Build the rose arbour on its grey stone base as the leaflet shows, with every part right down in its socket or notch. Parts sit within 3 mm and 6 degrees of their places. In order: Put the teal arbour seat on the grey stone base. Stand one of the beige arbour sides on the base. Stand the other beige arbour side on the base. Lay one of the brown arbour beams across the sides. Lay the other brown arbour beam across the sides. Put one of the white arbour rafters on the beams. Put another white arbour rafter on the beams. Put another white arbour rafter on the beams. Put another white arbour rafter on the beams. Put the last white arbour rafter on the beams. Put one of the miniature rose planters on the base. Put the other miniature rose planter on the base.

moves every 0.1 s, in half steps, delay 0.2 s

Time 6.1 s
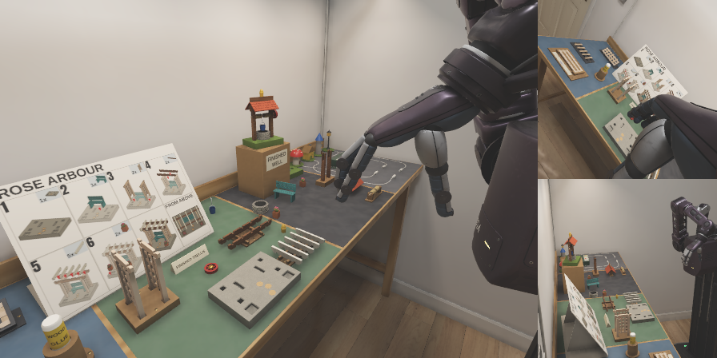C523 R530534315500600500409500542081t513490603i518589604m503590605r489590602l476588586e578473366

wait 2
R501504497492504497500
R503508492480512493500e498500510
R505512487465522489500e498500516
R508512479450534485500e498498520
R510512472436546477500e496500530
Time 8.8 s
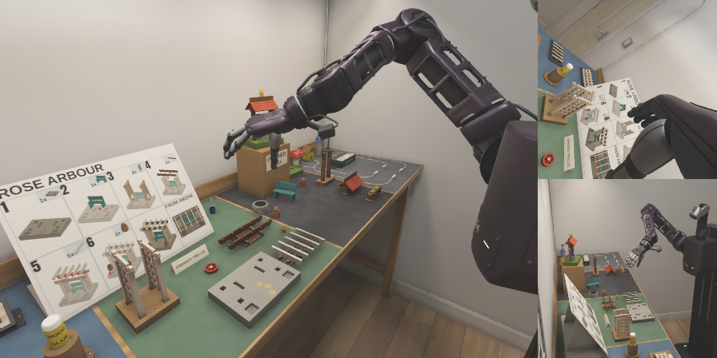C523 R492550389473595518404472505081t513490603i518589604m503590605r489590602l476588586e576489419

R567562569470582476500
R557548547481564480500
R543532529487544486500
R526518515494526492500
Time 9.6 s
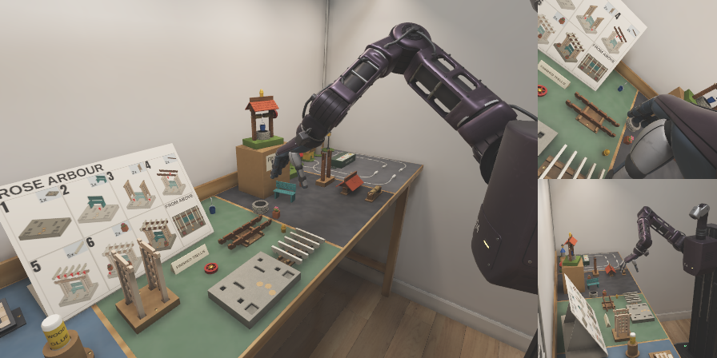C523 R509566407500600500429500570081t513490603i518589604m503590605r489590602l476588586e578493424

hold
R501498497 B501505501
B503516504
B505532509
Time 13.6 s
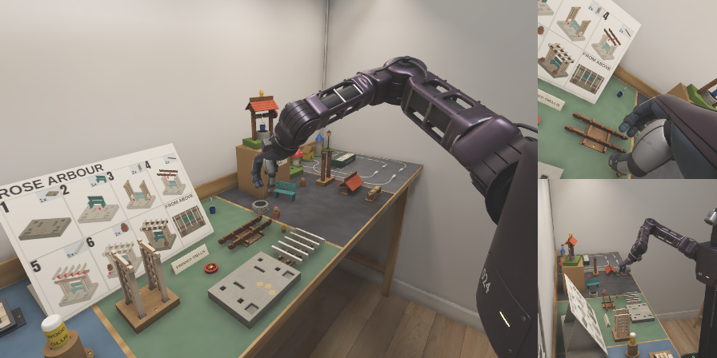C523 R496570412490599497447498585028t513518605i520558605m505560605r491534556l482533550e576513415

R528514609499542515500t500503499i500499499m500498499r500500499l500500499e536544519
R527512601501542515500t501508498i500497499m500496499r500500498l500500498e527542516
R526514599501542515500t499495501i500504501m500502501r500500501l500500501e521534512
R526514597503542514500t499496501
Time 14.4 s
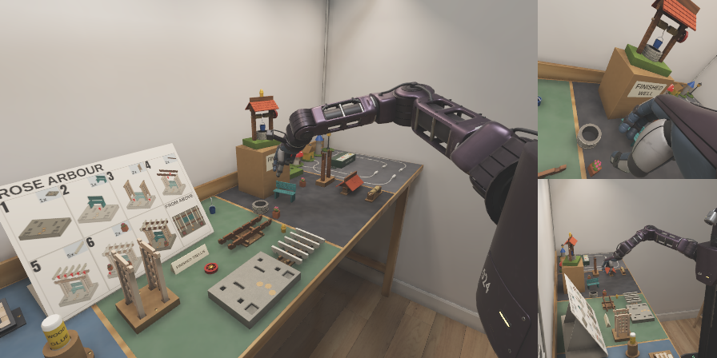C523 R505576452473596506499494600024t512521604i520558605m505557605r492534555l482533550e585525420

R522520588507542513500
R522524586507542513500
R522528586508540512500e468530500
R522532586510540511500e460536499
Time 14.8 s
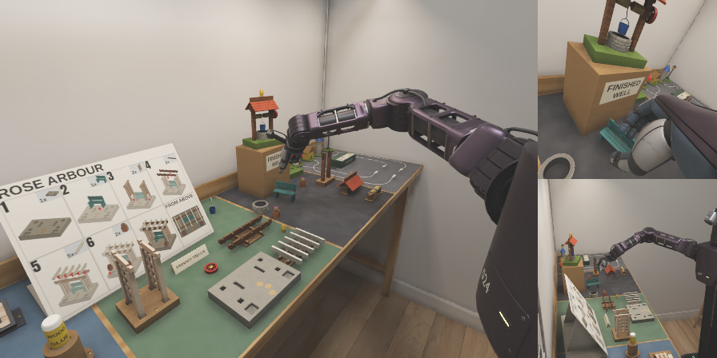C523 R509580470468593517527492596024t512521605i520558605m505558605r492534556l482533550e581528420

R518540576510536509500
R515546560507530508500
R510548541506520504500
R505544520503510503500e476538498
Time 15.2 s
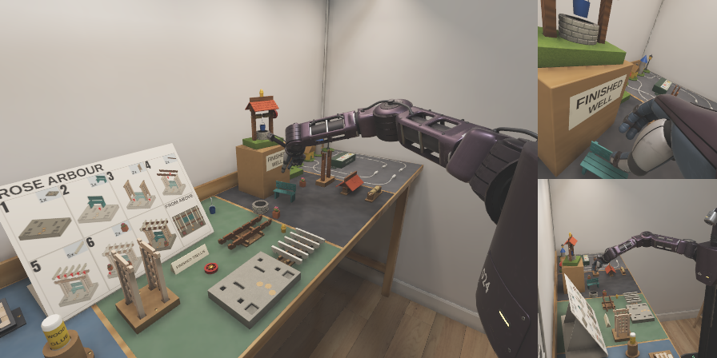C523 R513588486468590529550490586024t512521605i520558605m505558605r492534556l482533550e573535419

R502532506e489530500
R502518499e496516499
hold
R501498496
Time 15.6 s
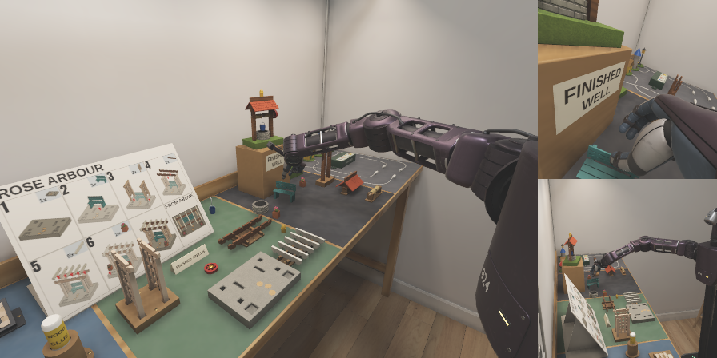C523 R514595489468589532554490584024t512521605i520558605m505558605r492534556l482533550e570540419

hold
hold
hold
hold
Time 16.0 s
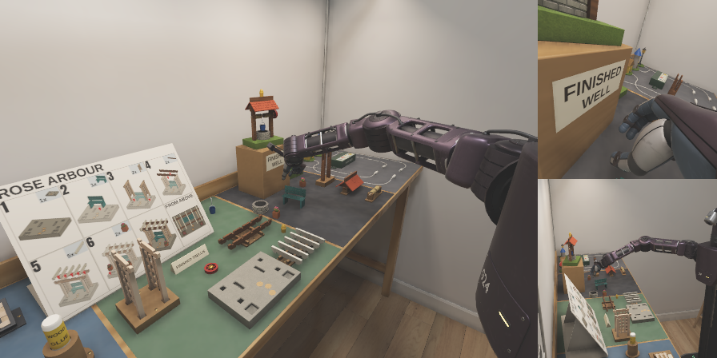C523 R514595489468589532554489584024t512521605i520558605m505558605r492534556l482533550e570540419

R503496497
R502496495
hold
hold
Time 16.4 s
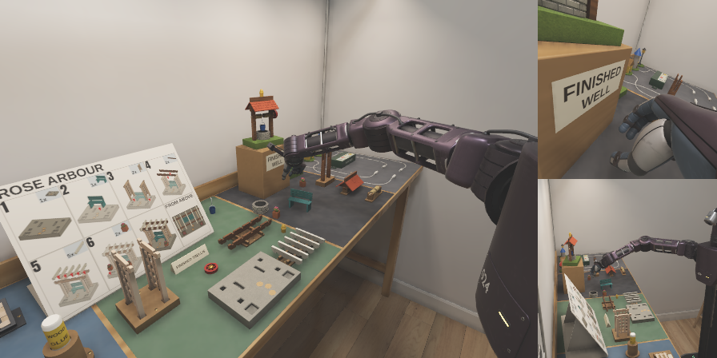C523 R514595488468589532554489584024t512521605i520558605m505558605r492534556l482533550e571540419

hold
R501494497
R501482497e498486501
R501464497e500468500
R501448497e500454500
R501442496e501454502
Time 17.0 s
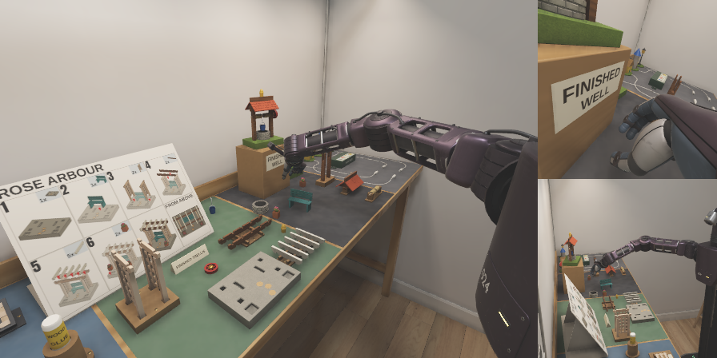C523 R514593488468589532554489584024t512521605i520558605m505558605r492534556l482533550e571537419

R501444497e503452501
R501448497e500452500
R501450497e498452501
R499450496e497452499
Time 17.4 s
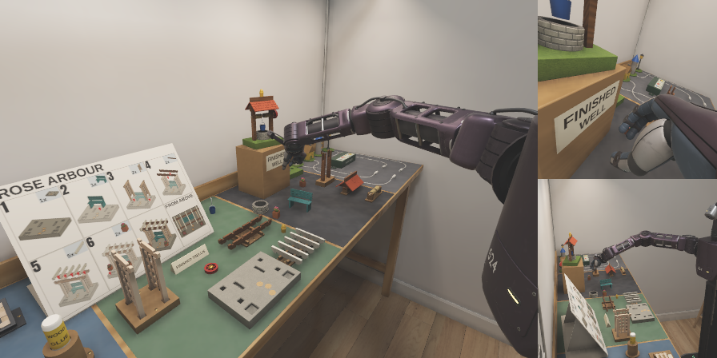C523 R514582488468589532554489584024t512521605i520558605m505558605r492534556l482533550e571527419

R501456496e496458501
R501466497e496462499
Re498478501
R501494497
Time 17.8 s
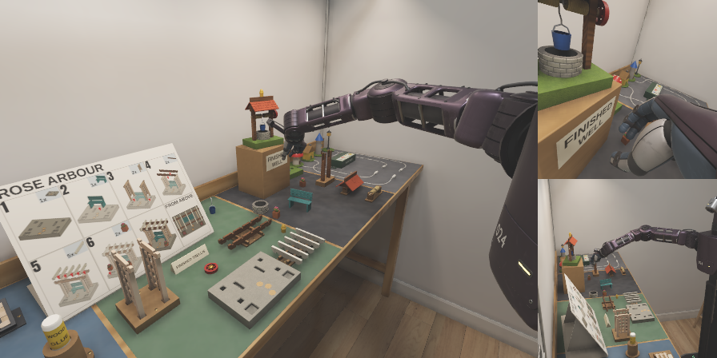C523 R514574488468589532554489584024t512521605i520558605m505558605r492534556l482533550e571519419

hold
hold
hold
hold
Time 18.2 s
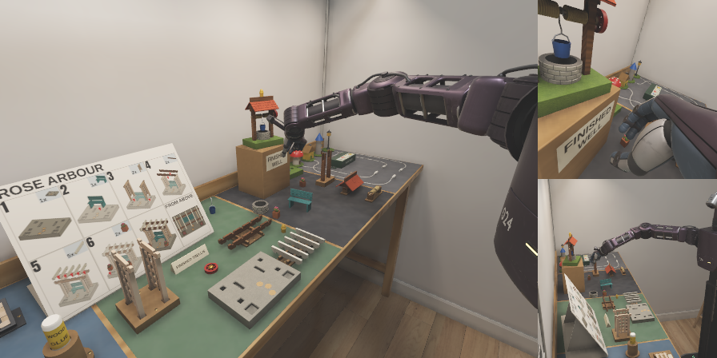C523 R514573488468589532554489584024t512521605i520558605m505558605r492534556l482533550e571518419

R511504483
R520512467
R534524446500502500500
R544534432
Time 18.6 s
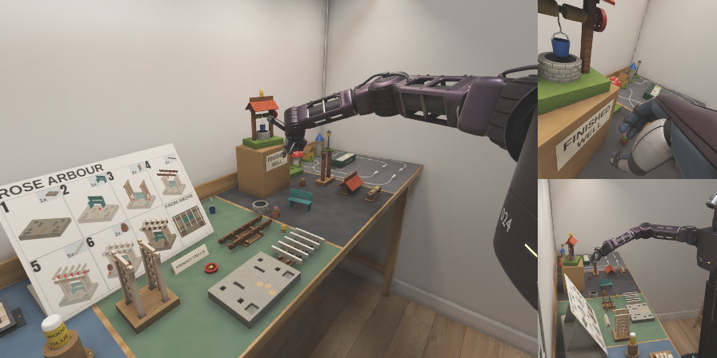C523 R515574486468589532554489584024t512521605i520558605m505558605r492534556l482533550e574518420

R548548426500504500500
R545560429500504500500
R532566446
R520566466499502498500e496514499
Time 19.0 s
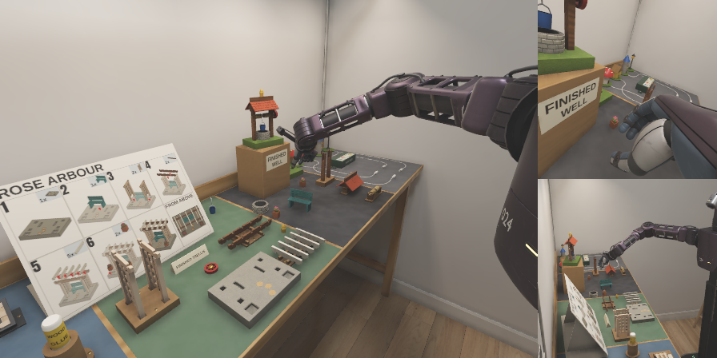C523 R524582473468589533556489582024t512521605i520558605m505558605r492534556l482533550e584520421

R511554483
R504540492
R501520496
hold
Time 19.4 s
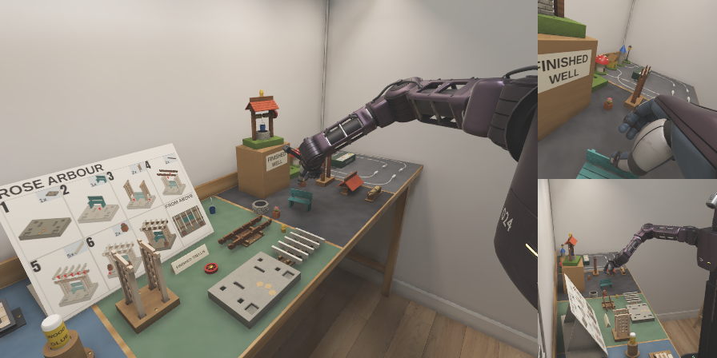C523 R526593469469589533556489582024t512521605i520558605m505558605r492534556l482533550e582522421

R501498497
hold
hold
R497512499500498500500t500504499m500499500
R497526497t501511498i500497500m500496499r500500499l501500499e493522498
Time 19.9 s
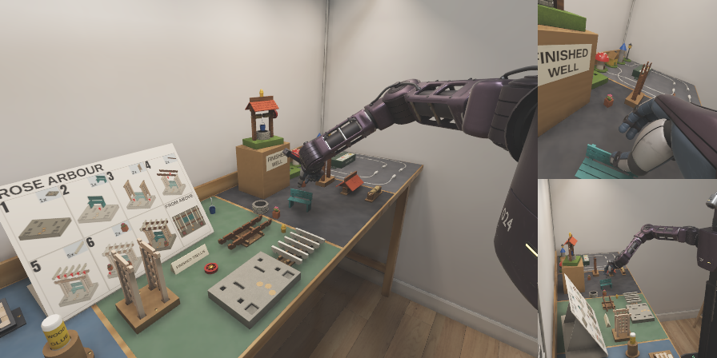C523 R526594469469589533556489582024t512521605i520558605m505558605r492534556l482533550e582523421

R497540497501496502500t500505499i500499500m500499500r500501500l501500500
R499542496t501510498i500496499m500496499r500500498l501500499
R499536498t500496501i500501500m500501501r500500501l500500501
R501530497i500499500m500500501
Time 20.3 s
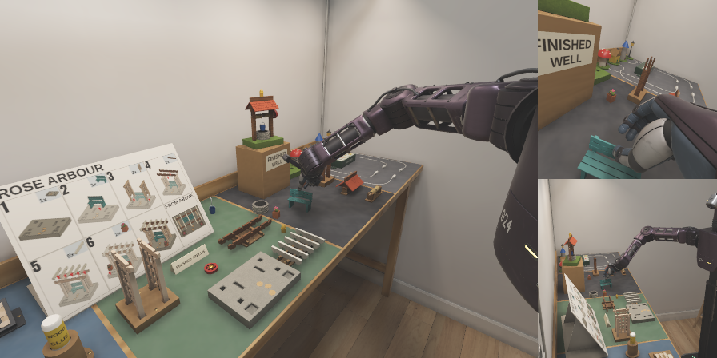C523 R526601469468589532555489583015t513528603i520556605m505555605r492534555l482533550e580527421

Ri500500501r500500501
R501506497
hold
hold
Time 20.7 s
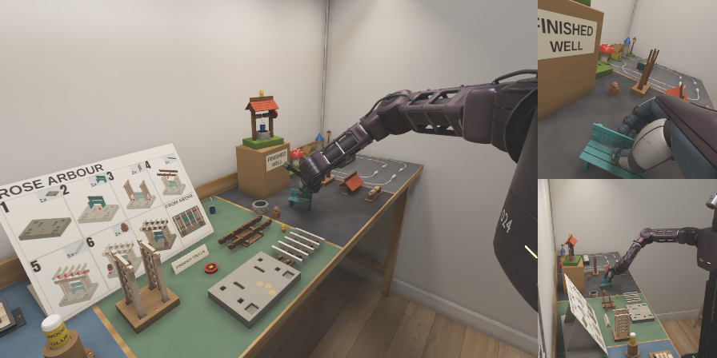C523 R526605469468589532555489583019t513524604i520555605m505555606r492534556l482533550e579529420

hold
R499498498t500505500i500495500m500494500
hold
Rt500505500i500494500m500494500
Rt500505500i500494500m500494500
Rt500504500i500494500m500494500
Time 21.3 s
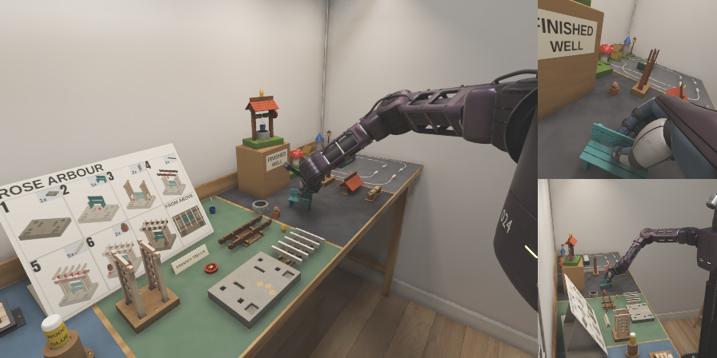C523 R526605469468589532555489583009t513528604i520550606m505550606r492534556l482533550e579529420

Rt500504500i500494500m500494500
Rt500504500i500495499m500495499
hold
Rt500507498i499496499m500497498r500500499l500500499
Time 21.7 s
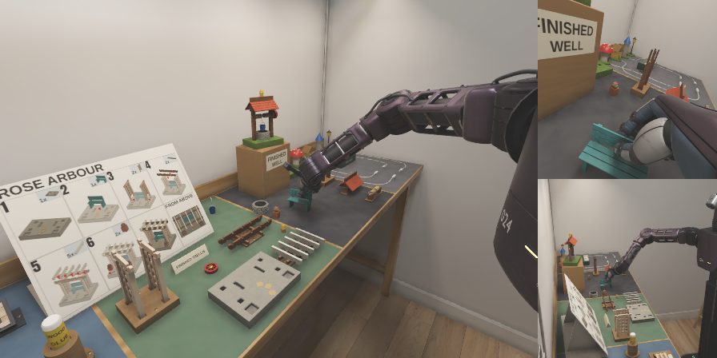C523 R526605469468589532555489583000t513532605i520544606m505544606r492534556l482533550e579529420

Rt501514494i498494497m499494496r500500497l500500498
Rt502519491i497491496m499492495l501500498
Rt502517492l501500498
R501494497t502518493m499491496r500500498l501501498
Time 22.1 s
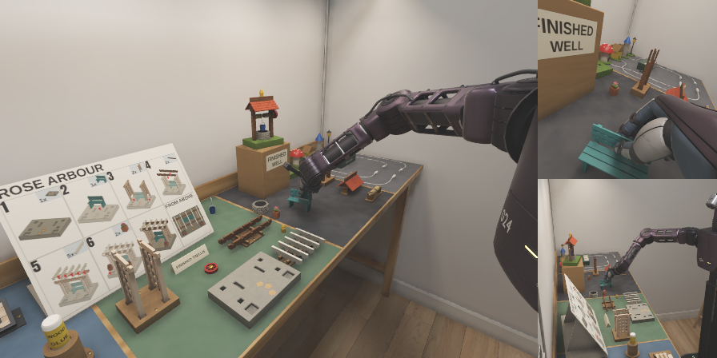C523 R526605469468589532555489583000t513533604i520543605m505543605r492534554l482533549e579529420

R501486497t502517493i498490496r500500498
R501474497r500500498l500500498
R499468498
R499466498r500500498l500500498
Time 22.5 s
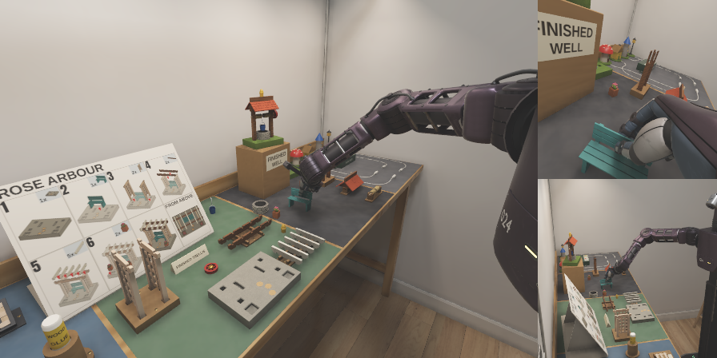C523 R526603469468589533555489583000t513534604i519543605m503542605r492534552l482534547e580528420

R501472497
R501480497
Rr500501498l500501498
R499496498
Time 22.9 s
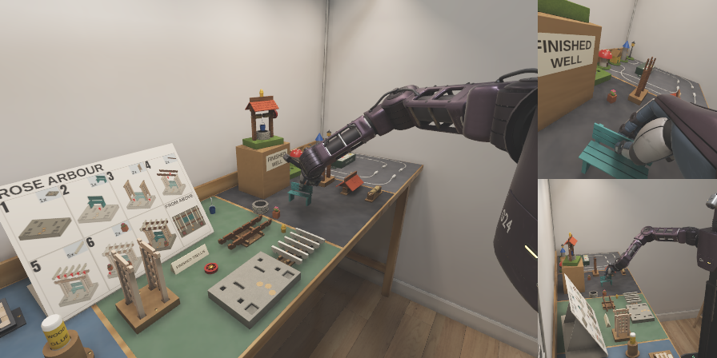C523 R526598469468589533555489583000t513534604i520543605m503542605r492534550l482534545e582526421

hold
hold
Rt501517493r500501499l500501499
Rl501499501
hold
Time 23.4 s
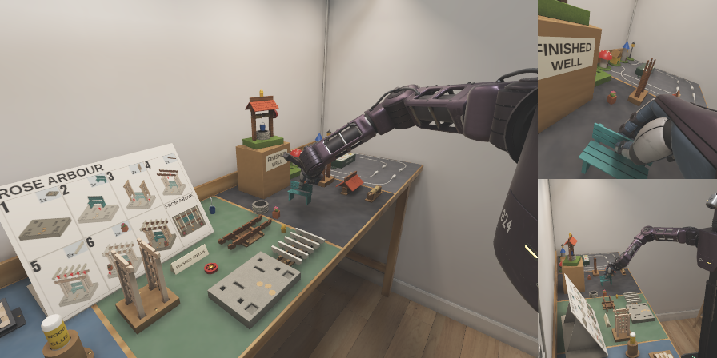C523 R526597469468589533555489583000t513534604i520543605m503542605r492535548l482535543e582526421

hold
Rl501499501
Rl501499501
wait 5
R500480494500498500500
R495464487500492500500
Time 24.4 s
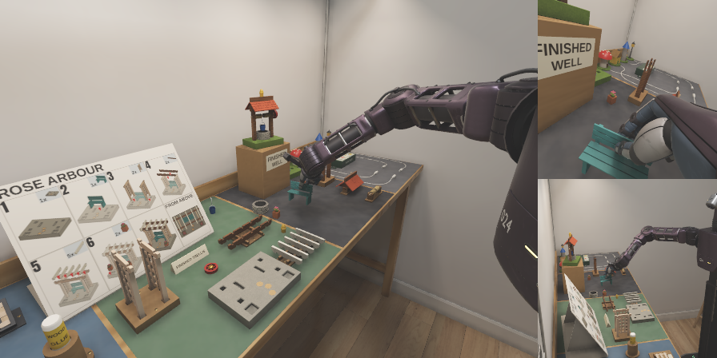C523 R526597469468589533555489583000t512533604i519543605m503542605r492535547l483533545e582526421

R491448474502482499500
R484448459502470499500
R478450448502462499500
R475456441500458500500
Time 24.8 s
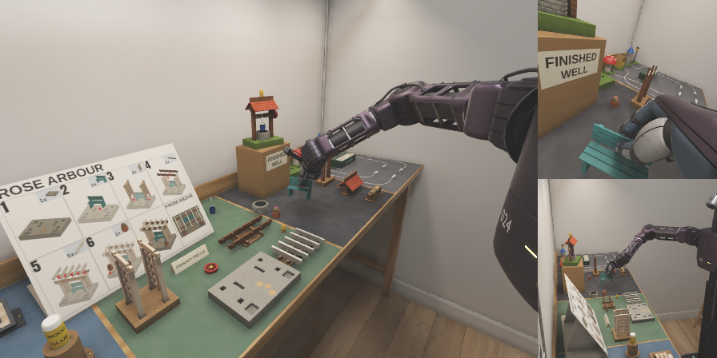C523 R524590465465589530546489588000t512533604i519543605m503542605r492535547l483533545e588523421

R474466437500456500500
R471472436500458500500
R471478436500458500500
R472482438500458500500
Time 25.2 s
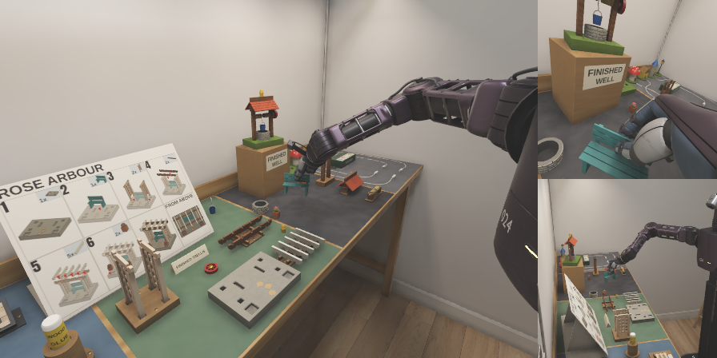C523 R519583454459589519520488597000t512533604i519543605m503542605r492535547l483533545e595521422

R472488438500456500500
R471492436500456500500
R469496435500456500500
R469498435500458500500
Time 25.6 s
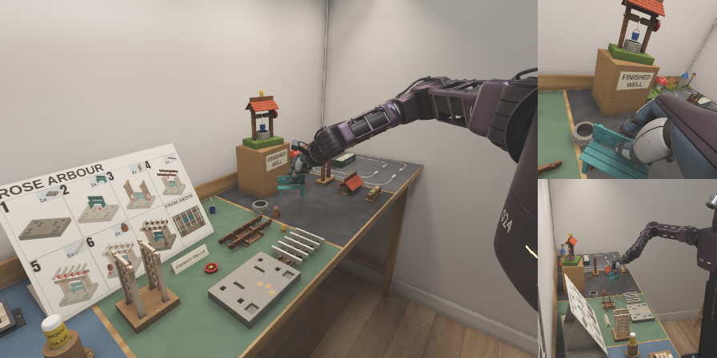C523 R513580442455589507492488599000t512533604i519543605m503542605r492535547l483533545e598521421

R469500435502458499500
R468500433501458502500e492496503
R467502429501456502500e488494502
R466504427500458500500
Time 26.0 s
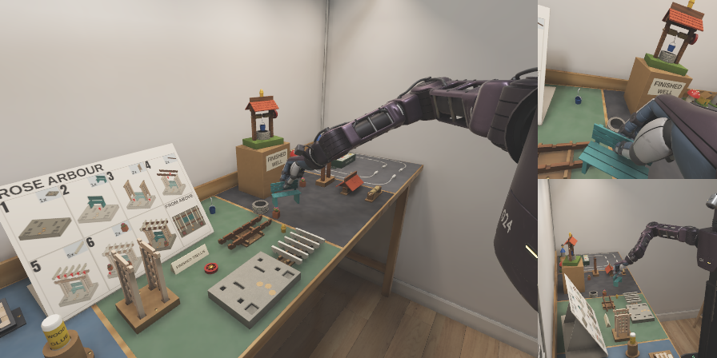C523 R507580429455589495465487593000t512533604i519543605m503542605r492535547l483533545e598521421

R465506423500458500500
R463508418500458500500
R458510411500458500500
R453512402500460500500
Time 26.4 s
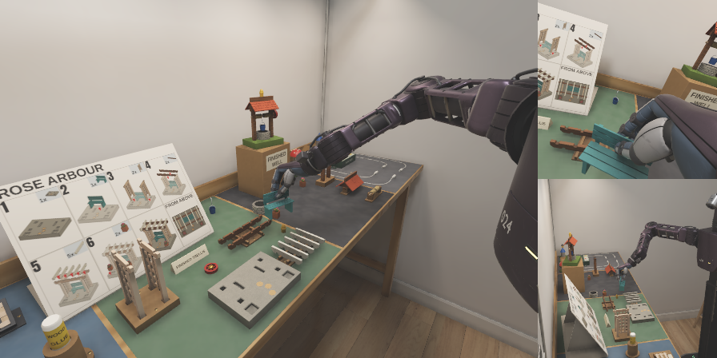C523 R500581415458589483441487580000t512533604i519543605m503542605r492535547l483533545e593521422

R450514395500470500500e427500496
R450518393501482502500
R451522392
R453530396500498500500
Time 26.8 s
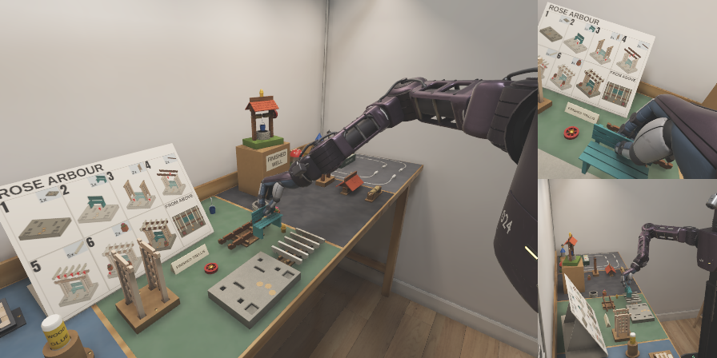C523 R491584396462589475426487566000t512533604i519543605m503542605r492535547l483533545e580521421

R461540414e412530472
R471548436
R487546464
R497538484
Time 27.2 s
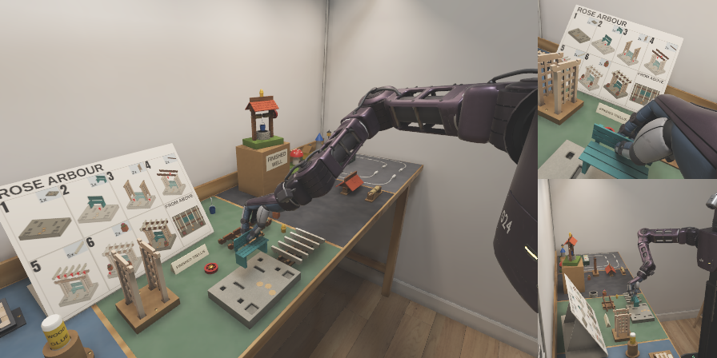C523 R484592379462589475425487565000t512533604i519543605m503542605r492535547l483533545e563527416

R501522496
hold
hold
hold
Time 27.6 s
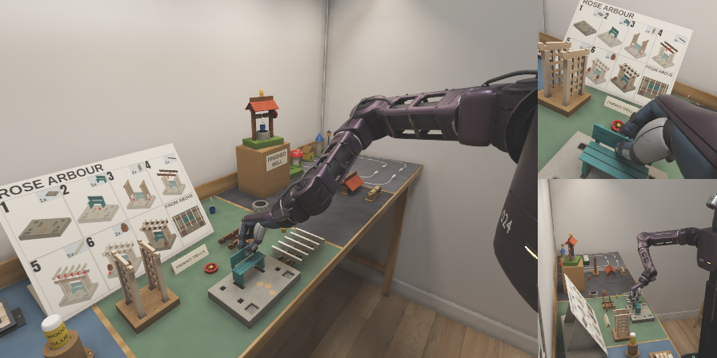C523 R483597377462589475425487565000t512533604i519543605m503542605r492535547l483533545e561531414

R502500499
R502504499
R502508499
R502510499
R500510500500498500500
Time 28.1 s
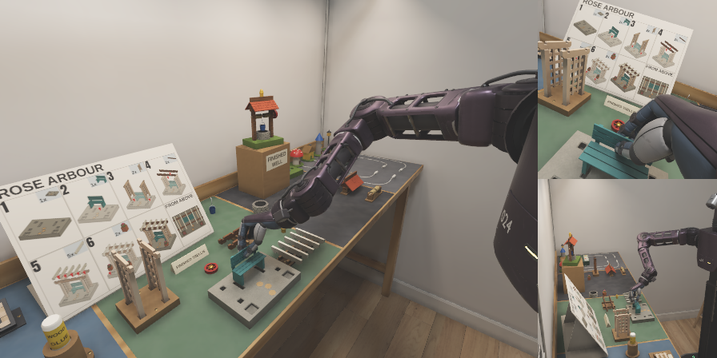C523 R483598377462589475425487565000t512533604i519543605m503542605r492535547l483533545e561532414

R500510500
R501510497
R501510497
R501510497
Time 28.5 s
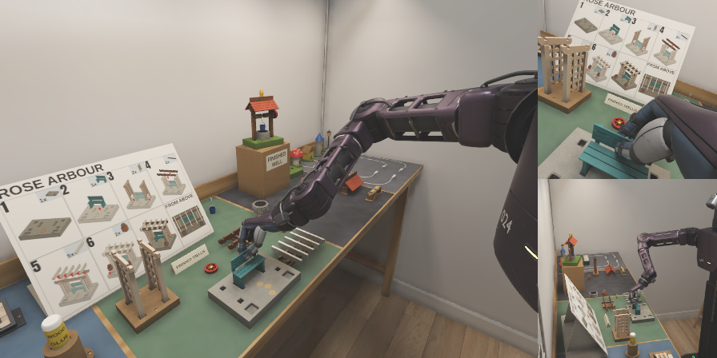C523 R483600378462589474425487565000t512533604i519543605m503542605r492535547l483533545e561533414

R499508498
R501508497
R501508497
hold
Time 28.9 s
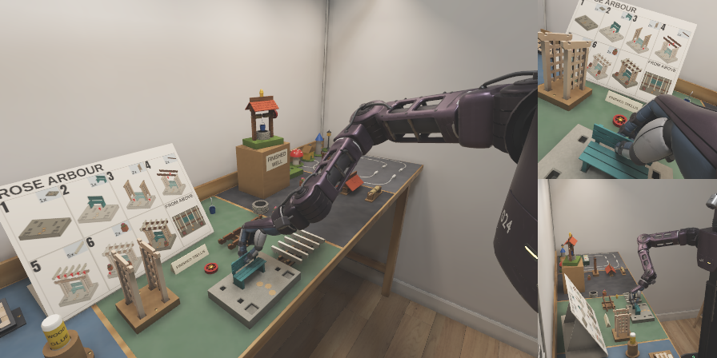C523 R483602377462589474425487564000t512533604i519543605m503542605r492535547l483533545e561534414

R501498497
hold
hold
hold
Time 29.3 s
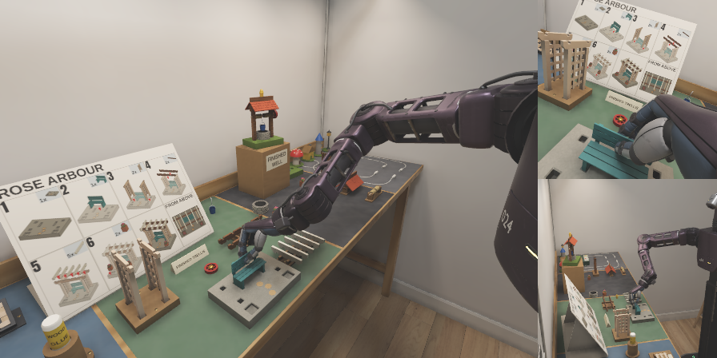C523 R483602377462589474425487565000t512533604i520543605m503542606r492535547l483533545e561534414

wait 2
Rt501509497i499495498m501496498l500500501
Rt501500500i500499500m500499500l500500501
Rt500498500i500502500m499502500l501500500
Rt500496500i500504500m499504500l500500499
Rt500490499i501512499m499512499r500500501l500500501
Rt500490500i500512500m501511500r500500503l500500503
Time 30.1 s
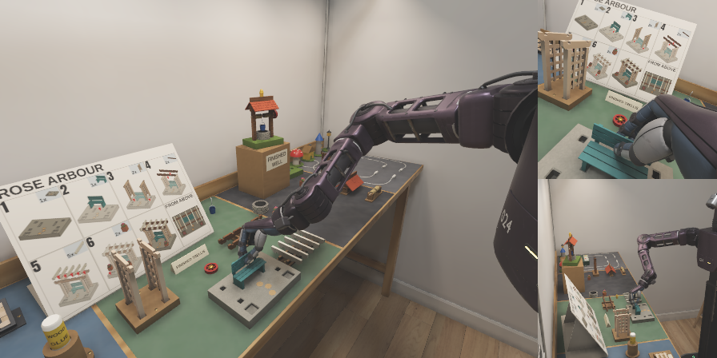C523 R483602377462589474425487565001t513531604i520545606m502544606r492535547l483533545e561534414

Rt500494500i500508500r500499503
Rm502503500r500499506
Rt500501500m502501500l500500502
hold
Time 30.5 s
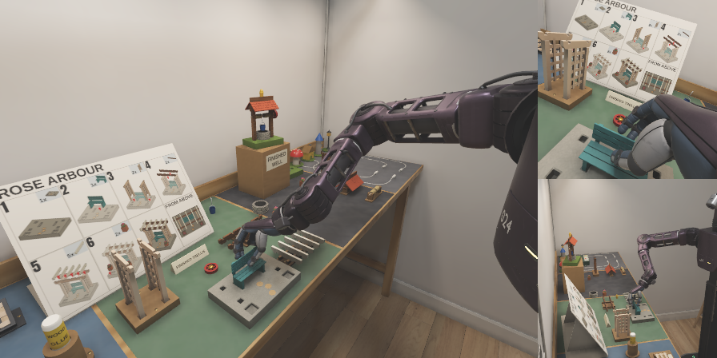C523 R483602377462589474425487565020t513523604i520556605m503555606r492534551l482533548e561534414

hold
R499478498t500498500i500502500m501502500r500500501l500500501
R499456498
R488432496
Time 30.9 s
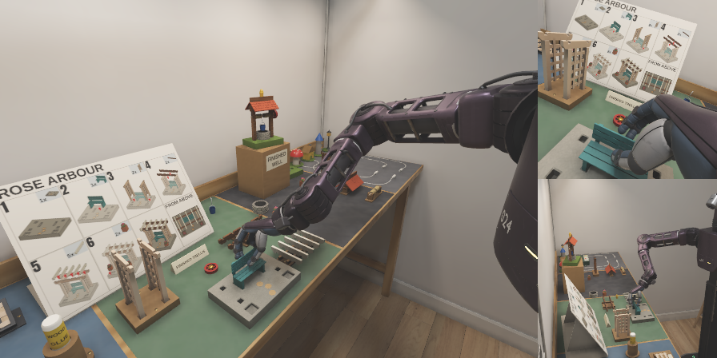C523 R483601377462589474425487565020t513523604i520556605m505556606r492534554l482532549e561534414

R471422489e485452501
R443420482e459450487
R424428476501496497500e443452476
R424444478508486493500e444452473
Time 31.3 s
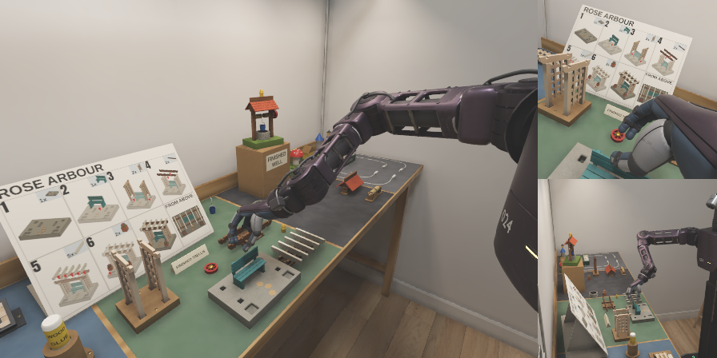C523 R478587376462589474425487565024t512521604i520557605m506557606r492534555l482532550e558526414

R438458481513474489500
R453468487519466487500
R462474488519464487500
R466478487521462488500
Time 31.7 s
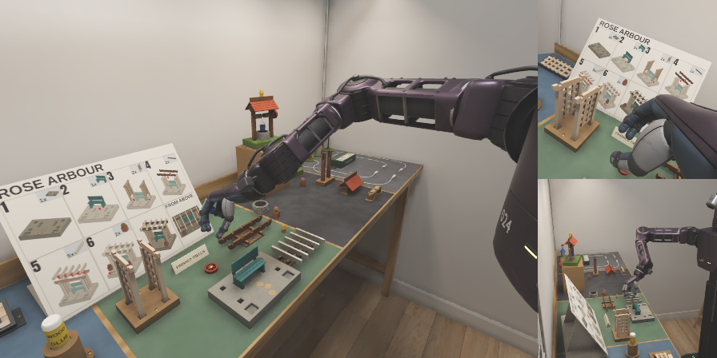C523 R466579373471593476416488553024t512521604i520558605m506557606r492534555l482532550e549517409

R468482488521464488500
R468484488522464490500e467456467
R471484489523464492500
R473484488523464494500e476474473
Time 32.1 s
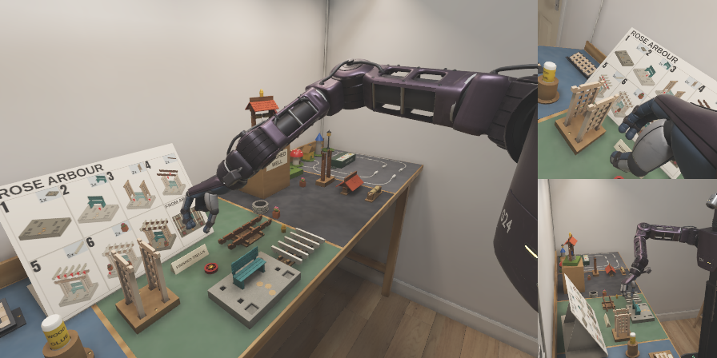C523 R459575371484597484405489529024t512521604i520558605m506557606r492534555l482532550e542509404

R475486488523464494500e479488478
R475488488521464495500e480496479
R475490488522464496500e481502481
R475490488523462500500e481504481
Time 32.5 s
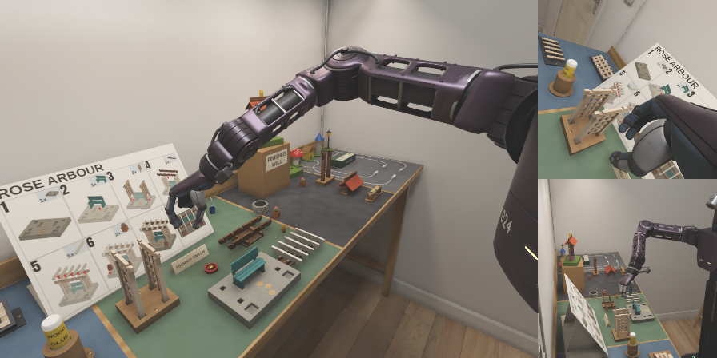C523 R454573370491599495401491505024t512521604i520558605m506557606r492534555l482532550e538505398

R477492489525464500500
R477490489524462502500
R476490487525464504500
R476492487524464507500
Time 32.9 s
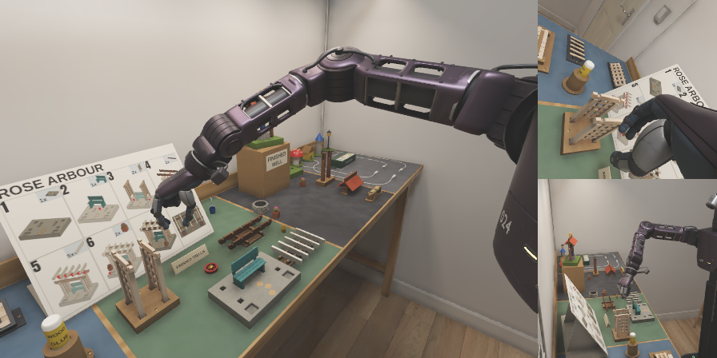C523 R449571369491599508402492479024t512521604i520558605m506557606r492534555l482532550e534505394

R477492489524464507500
R477490489522462507500
R477490489522462509500
R477494489522464509500
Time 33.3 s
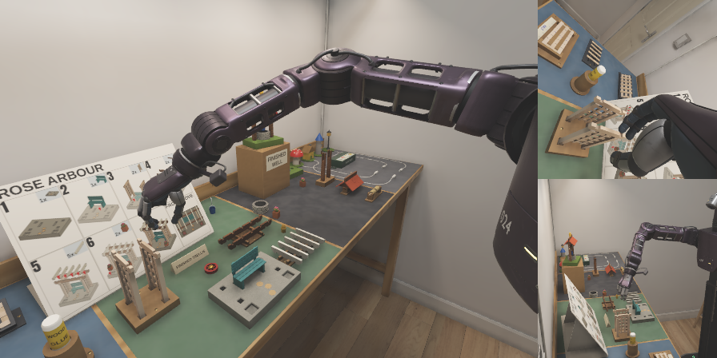C523 R444570367483597520411493456024t512521604i520558605m506557606r492534555l482532550e531507392

R476496487521464512500
R477500489519464512500
R480504490518464515500
R483510493515468514500
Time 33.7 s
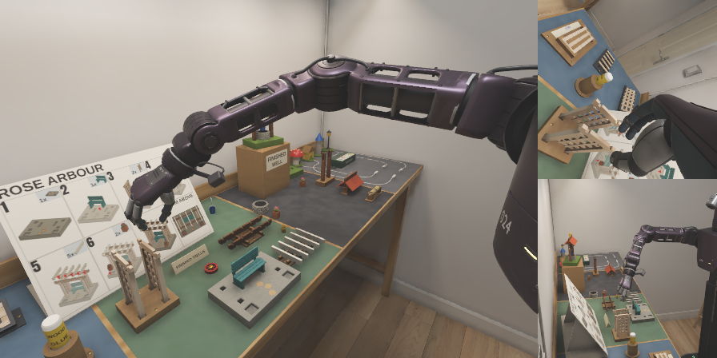C523 R439569366471592527424495435024t512521604i520558605m506557606r492534555l482532550e529511390

R487516494513474512500
R492526494509484507500
R498530494e494518494
R501522496e496508495
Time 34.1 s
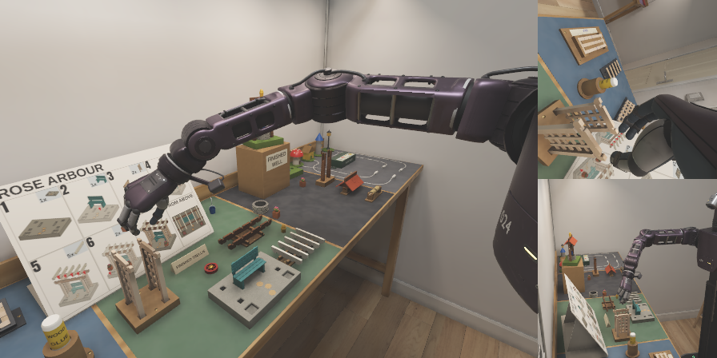C523 R436572365460587529437496423024t512521604i520558605m506557606r492534555l482532550e528516390

hold
hold
hold
R502510499t500501500i500499500m500499500
